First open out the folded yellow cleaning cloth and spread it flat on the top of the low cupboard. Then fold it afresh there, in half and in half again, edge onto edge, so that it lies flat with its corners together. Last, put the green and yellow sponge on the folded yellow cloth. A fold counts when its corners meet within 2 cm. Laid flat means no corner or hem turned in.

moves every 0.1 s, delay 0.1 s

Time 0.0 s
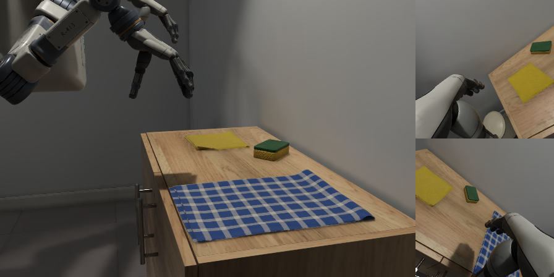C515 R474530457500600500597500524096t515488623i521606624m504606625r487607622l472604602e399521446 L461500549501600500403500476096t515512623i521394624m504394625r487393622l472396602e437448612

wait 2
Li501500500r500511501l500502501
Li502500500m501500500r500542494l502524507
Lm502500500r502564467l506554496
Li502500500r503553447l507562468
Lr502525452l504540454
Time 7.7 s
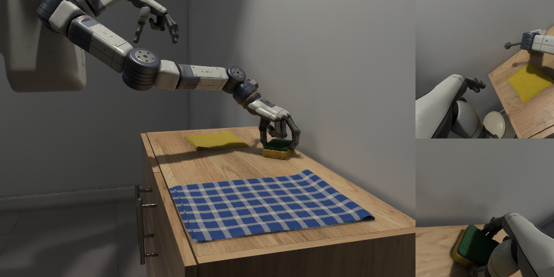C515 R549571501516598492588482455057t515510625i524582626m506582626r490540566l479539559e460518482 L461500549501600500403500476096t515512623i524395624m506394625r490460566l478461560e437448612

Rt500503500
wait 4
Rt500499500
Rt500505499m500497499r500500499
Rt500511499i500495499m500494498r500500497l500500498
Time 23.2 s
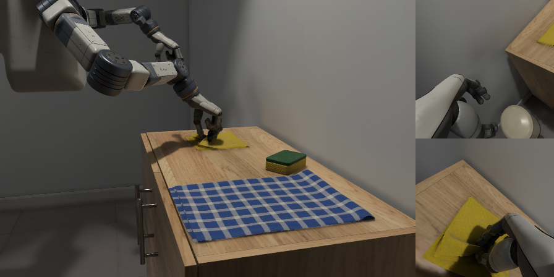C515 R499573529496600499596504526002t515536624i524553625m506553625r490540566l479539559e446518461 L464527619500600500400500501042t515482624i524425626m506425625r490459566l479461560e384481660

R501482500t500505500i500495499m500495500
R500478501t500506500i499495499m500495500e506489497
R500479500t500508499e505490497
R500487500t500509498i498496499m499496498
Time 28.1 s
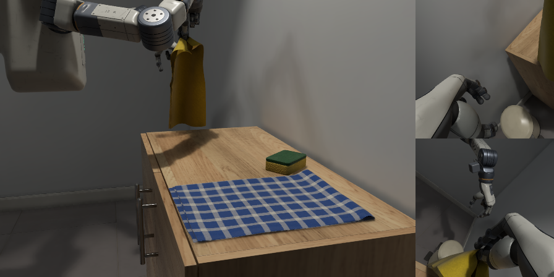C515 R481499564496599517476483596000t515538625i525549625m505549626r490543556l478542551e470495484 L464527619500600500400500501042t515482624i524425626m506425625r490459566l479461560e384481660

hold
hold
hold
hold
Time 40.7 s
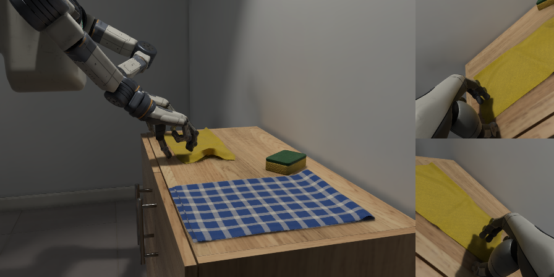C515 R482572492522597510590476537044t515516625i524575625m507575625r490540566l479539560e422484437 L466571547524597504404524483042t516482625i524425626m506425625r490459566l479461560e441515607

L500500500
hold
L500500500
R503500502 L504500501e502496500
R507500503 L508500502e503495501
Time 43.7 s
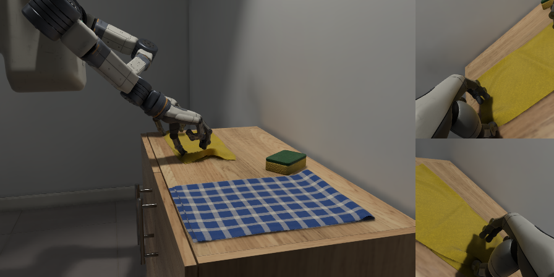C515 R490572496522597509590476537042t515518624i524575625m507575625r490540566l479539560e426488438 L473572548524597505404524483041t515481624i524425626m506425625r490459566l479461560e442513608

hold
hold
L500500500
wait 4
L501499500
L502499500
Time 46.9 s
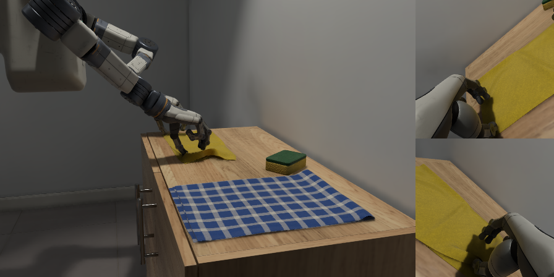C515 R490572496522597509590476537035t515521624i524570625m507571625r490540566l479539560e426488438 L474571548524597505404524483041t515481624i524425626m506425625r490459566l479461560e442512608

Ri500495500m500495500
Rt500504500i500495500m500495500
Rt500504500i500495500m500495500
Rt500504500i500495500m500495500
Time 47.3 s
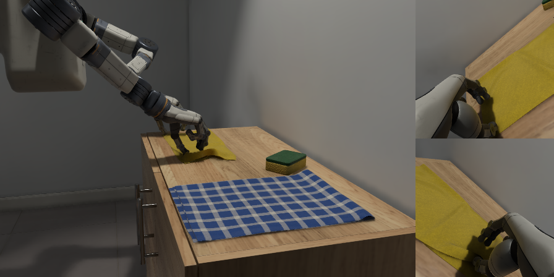C515 R490572496522597509590476537024t515525624i524564625m506565625r490540566l479539560e426488438 L474571548524597505404524483041t515481624i524425626m506425625r490459566l479461560e442512608

Rt500504500i500495500m500495500
Rt500504500i500495500m500495500
Rt500504500i499495500m500495500
Rt500504500i499495500m500495500
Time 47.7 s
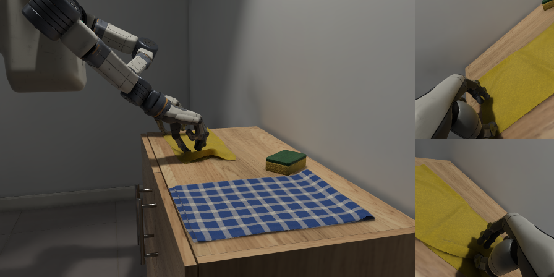C515 R490572496522597509590476537014t515530624i524558625m506559625r490540566l479539560e426488438 L474571548524597505404524483041t515481624i524425626m506425625r490459566l479461560e442512608

Rt500504500i500495500m500495500
Rt499504500i500495500m500495500
Rt499505500i500494500m500494500
Rt500505500i500494500m500494500
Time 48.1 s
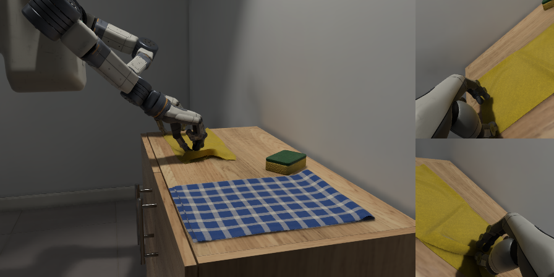C515 R490572496522597509590476537004t515534624i524553626m507553626r490540566l479539560e426488438 L474571548524597505404524483041t515481624i524425626m506425625r490459566l479461560e442512608

Rt500505500i500494499m500494500
Rt500505500
Rt500506500
hold
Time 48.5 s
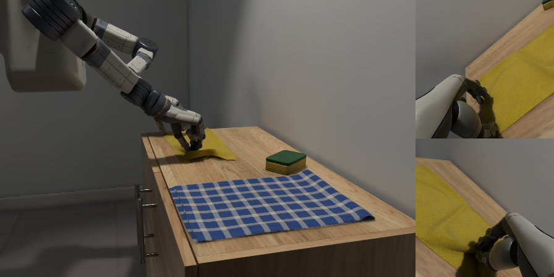C515 R490572496522597509590476537000t515536625i525549625m507549627r490540566l479539560e426488438 L474571548524597505404524483041t515481624i524425626m506425625r490459566l479461560e442512608

Rt500509497i498497499m499495497r500500499
Rt501514495i497494498m499492496r500500497l500500498
Rt502518493i497491496m498490494l501500497
Rr500500497
Rr500500497l501501497
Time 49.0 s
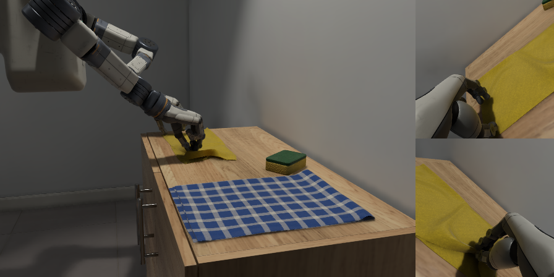C515 R490572496522597509590476537000t515537625i524549625m507549627r490540564l479539558e426488438 L474571548524597505404524483041t515481624i524425626m506425625r490459566l479461560e442512608

Rr500500497
Ri496492497r500500497l500500498
Rr500500497l500500498
Rl500500498
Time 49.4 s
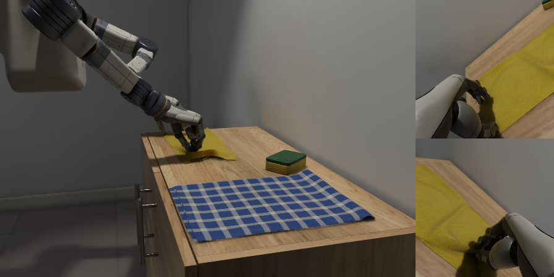C515 R490572496522597509590476537000t515538625i525549625m505547625r490540561l479540555e426488438 L474571548524597505404524483041t515481624i524425626m506425625r490459566l479461560e442512608

Rr500501497l500501498
Rl500501498
hold
Rr500501499l500501499
Rl500501499
R500500500500499499500r499501499
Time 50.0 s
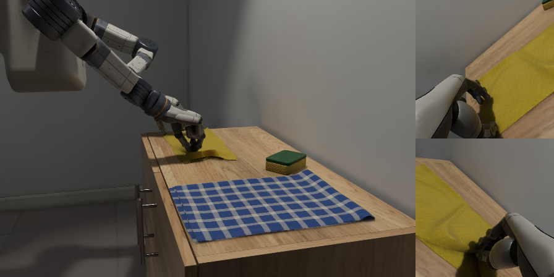C515 R490572496522597509590476537000t515538625i524549625m505547625r490541557l478541552e426488438 L474571548524597505404524483041t515481624i524425626m506425625r490459566l479461560e442512608

Rr499501499
R500500500r499502499
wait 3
R500500501
R499495500
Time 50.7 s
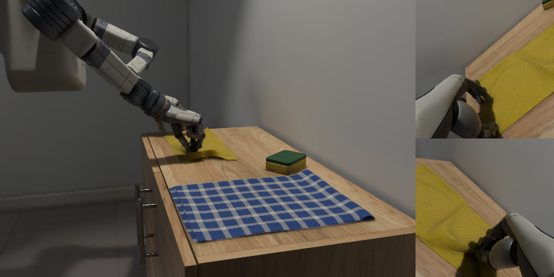C515 R490572496523597510589475538000t515538625i524549625m505547625r489543556l478542551e426488438 L474571548524597505404524483041t515481624i524425626m506425625r490459566l479461560e442512608

R497487499e493491497
R496480498e498478499 Le500500501
R495478499e502471501
R495478500500499501500e504468502
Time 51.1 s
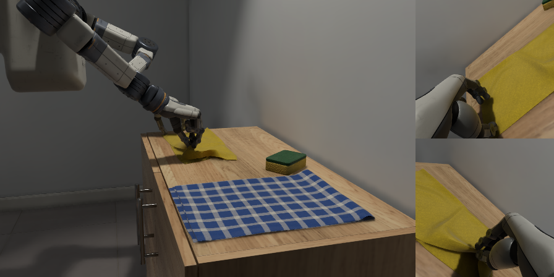C515 R489568495523597510590475537000t515538625i524549625m505547625r489543556l478542551e424484438 L474571548524597505404524483041t515481624i524425626m506425625r490459566l479461560e442512608

R496479503e505472503
Re506481503
hold
L500500500
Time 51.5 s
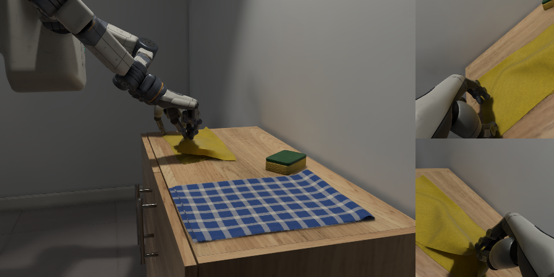C515 R487562495522597510590476537000t515538625i524549625m505547625r489543556l478542551e425477438 L474571548524597505404524483041t515481624i524425626m506425625r490459566l479461560e442512608

hold
hold
R508493502502499498500 L496498499
R516486504504499496500 L492497499499500500500
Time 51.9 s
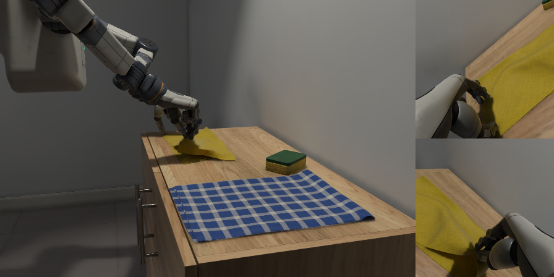C515 R489561495524597511589474537000t515538625i524549625m505547625r489543556l478542551e425477438 L473571548524597505405524483041t515481624i524425626m506425625r490459566l479461560e442512608

R518483505505499495500 L488497498
R518483505505499495500 L485499498
R517483505505499496500 L483500496
R516484505505499496500 L485500497
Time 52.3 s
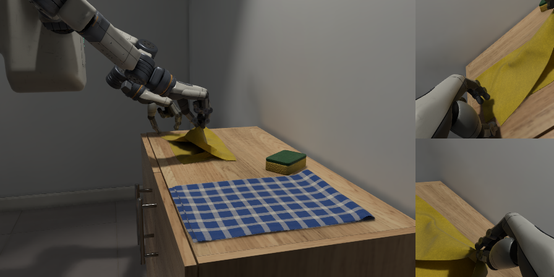C515 R496554497529594518587466537000t515538625i524549625m505547625r489543556l478542551e425477438 L468570548524597504405524483041t515481624i524425626m506425625r490459566l479461560e442513608

R510490503503499497500 L491500498
R504497501 L497500499
hold
L500500500
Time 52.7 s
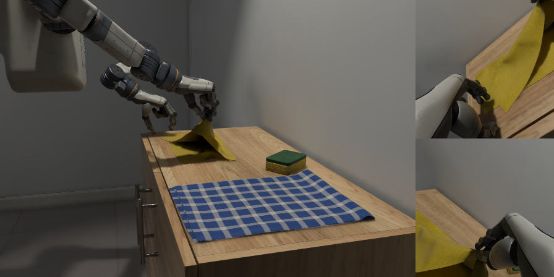C515 R500551499532592521585462536000t515538625i524549625m505547625r489543556l478542551e425478438 L464570547524597504404524483041t515481624i524425626m506425625r490459566l479461560e441515606

hold
L500500498500499500500
L502501489500494500500
L505502479500489500500
L505502473501487500500e493518462
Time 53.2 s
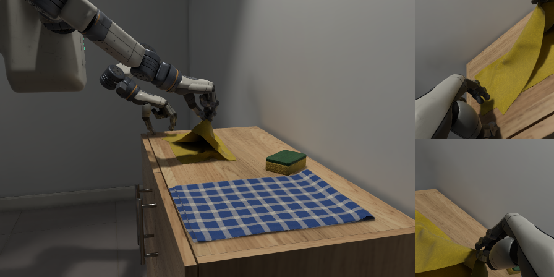C515 R500551499532592521585462536000t515538625i524549625m505547625r489543556l478542551e425478438 L465571542523597505406524474041t515481624i524425626m506425625r490459566l479461560e441518599

L505501475501487500500e489519464
L504502486500492501500e490514479
L503504497e494509495
L504504502e496506503
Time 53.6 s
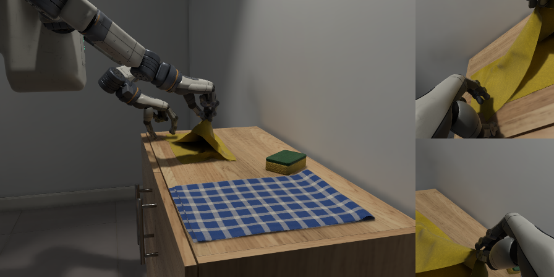C515 R500551499532592521585462536000t515538625i524549625m505547625r489543556l478542551e425478438 L467572535522597509410523463041t515481624i524425626m506425625r490459566l479461560e437524590

L506501503500500499500e497504504
L508501503e497503504
L508501503e498503504
L509501504t501500500e498503505
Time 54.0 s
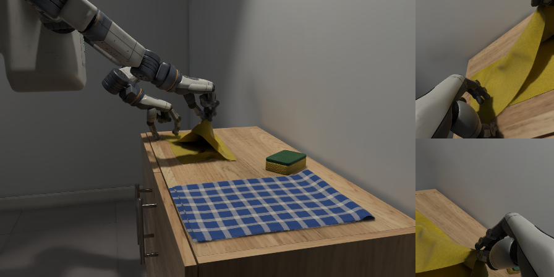C515 R500551499532592521585462536000t515538625i524549625m505547625r489543556l478542551e425478438 L470572536522597509410524463042t515482624i524425626m506425625r490459566l479461560e436525591

L509501505500500500500e497504505
L509501504e497503504
L508501504e498503503
L505501502e499502502
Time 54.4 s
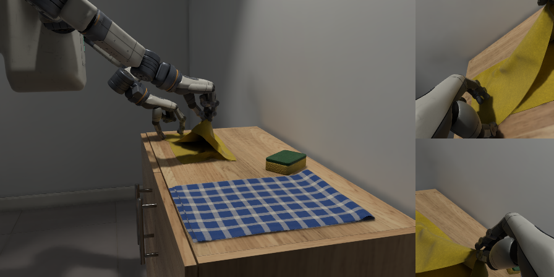C515 R500551499532592521585462536000t515538625i524549625m505547625r489543556l478542551e425478438 L474572538522597509410524463042t515482624i524425626m506425625r490459566l479461560e435527593

L502501501
hold
Lt500499500
L500501500500500500500t500494500i500506500m501505500
L500502500498500504500e496504502
L501503501497500508500i500506500m500505500e493508504
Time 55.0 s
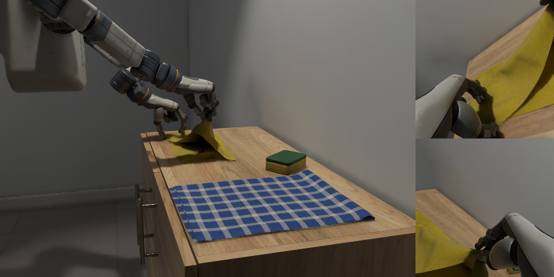C515 R500551499532592521585462536000t515538625i524549625m505547625r489543556l478542551e425478438 L474572538522597509410523463041t515481624i524426626m506426625r490459566l479461560e435527593

L501503501497500508500t500495500i500506500m500505500
L500502500497500507500i500506500m500505500
L499501500t500496500i500506500m500505500
L498501500t500495500i500506500m500505500
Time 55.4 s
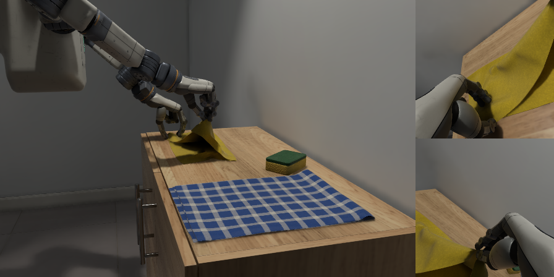C515 R500551499532592521585462536000t515538625i524549625m505547625r489543556l478542551e425478438 L474573538510599504408511463027t515475625i524434626m506433625r490459566l479461560e433529595

L498501499t500495500i500506500m500505500
L498500499t499495500i500506500m500505500
L498500499t499495500i500507500m500505500
L498500499t500495500i500507500m500505500
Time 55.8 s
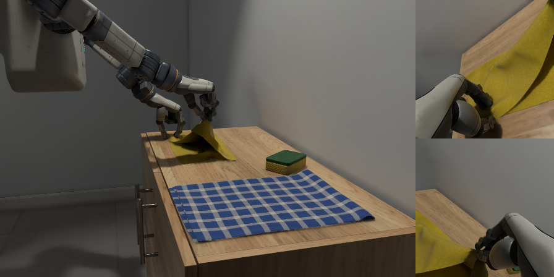C515 R500551499532592521585462536000t515538625i524549625m505547625r489543556l478542551e425478438 L473573538510599504408510462015t515470625i524441626m506439625r490459566l479461560e433529595

L497500499t500495500i500507500m500505500
L497500498t500494500i500507499m500506500
L497500498t500494500i500506499m500506500
L497500499t500494500m500506500
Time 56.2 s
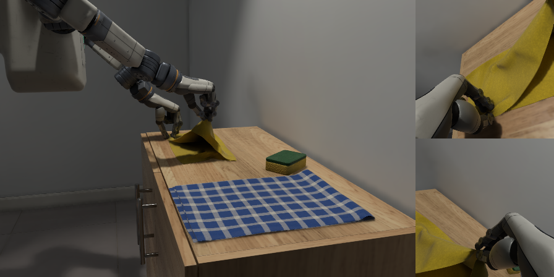C515 R500551499532592521585462536000t515538625i524549625m505547625r489543556l478542551e425478438 L472573537510599504408510462003t515464625i524449626m506445626r490459566l479461560e432530594

Lt500493500i499503499m500506500
Lt500492499m500506499
Lt500493499i499501500m500503499
L500500500t501489496i498505498m499506497r500500499l500500499
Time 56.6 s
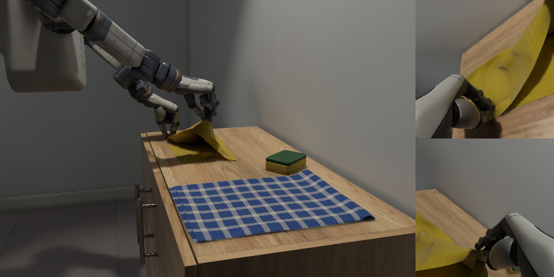C515 R500551499532592521585462536000t515538625i524549625m505547625r489543556l478542551e425478438 L471573537510599504408511462000t515462626i525450626m507449627r490459566l479461560e432530594

L501494501t501483494i497508497m498509495r500500497l500500497
L503488502t502480492i497509496m498511494l501500497
L504485503r500500497
L503485503t503480493r500500497l501499497
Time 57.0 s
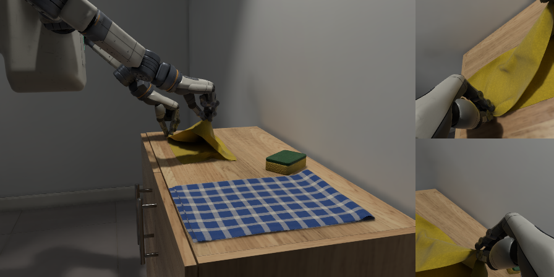C515 R500551499532592521585462536000t515538625i524549625m505547625r489543556l478542551e425478438 L472569538510599504408510462000t514462626i524452625m506450626r490460563l479461557e433529595

L503485503e508490503
L503486503r500500497e509489503
L503492502r500500497l500500498
L501497501l500500498
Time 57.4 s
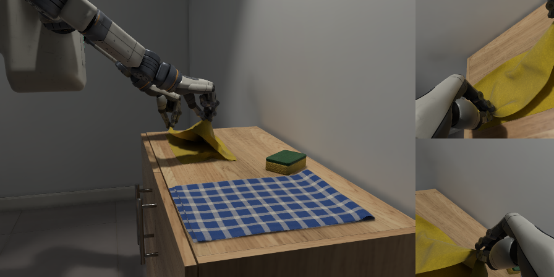C515 R500551499532592521585462536000t515538625i524549625m505547625r489543556l478542551e425478438 L473563539510599504408510462000t513462626i524453625m506450626r490460560l479460555e436525596

Lr500499497l500500498
Ll500499498
hold
Lr500499499
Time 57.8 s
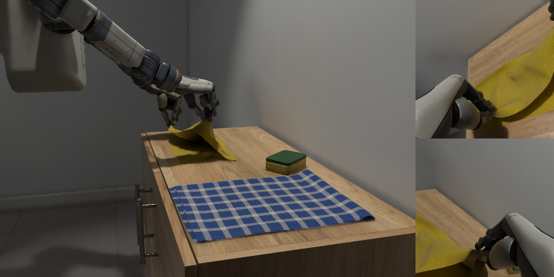C515 R500551499532592521585462536000t515538625i524549625m505547625r489543556l478542551e425478438 L473563539510599504408510462000t513462626i524453625m506450626r490458557l478458551e436525596

Ll500499499
Lr499499499
Lr499499499
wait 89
R502497501 L511487508501502496500
R503494501 L521474516503504492500
R503491501501500498500 L524469519503505491500
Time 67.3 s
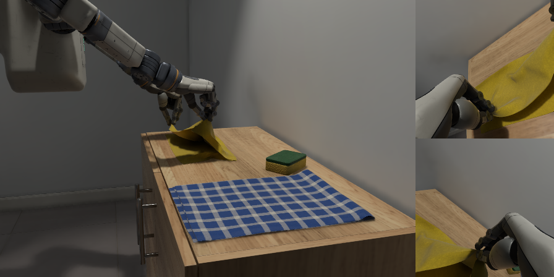C515 R500550499532592521585462536000t515538625i524549625m505547625r489543556l478542551e425478438 L477559541514599505408515464000t513462626i524453625m506450626r490458556l478458551e438522599

R503488500502500495500 L524469519503505491500
R506483501503500493500 L525468519503505490500e508479521
R509479502504500493500 L526468518503505490500e507478520
R518472504504500493500 L527466516503505490500e506478517
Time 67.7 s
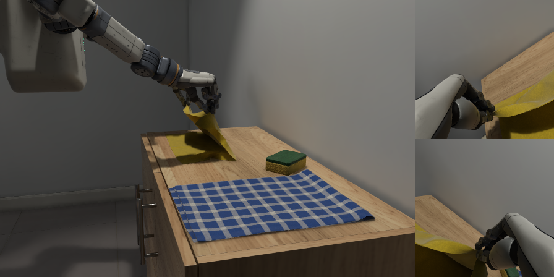C515 R503544499539589525582454535000t515538625i524549625m505547625r489543556l478542551e424476438 L488545550528596508408529473000t513462626i524453625m506450626r490458556l478458551e441514608

R526467506503500492500 L527465514503504489500
R525470507503499493500e507504502 L525470511502504490500
R522474507503499494500e509503503 L522475510502503492500
R521476507503500495500e508506502 L520477509502503493500
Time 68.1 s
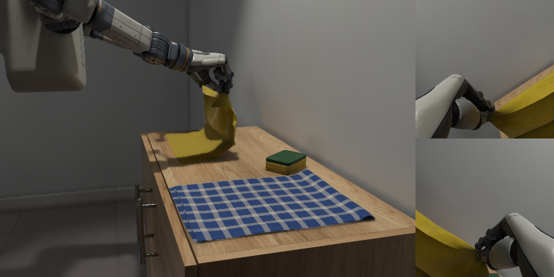C515 R513530502548583529576444533000t515538625i524549625m505547625r489543556l478542551e426477439 L500530555542590509412543480000t513462626i524453625m506450626r490458556l478458551e443506614

R519480506502500495500e508505502 L517481507501502494500
R516483506502500496500e510501504 L515485505501501495500
R515485506502500496500e512496505 L515486505501500495500
R515485505502500496500e512492506 L515486505501501495500
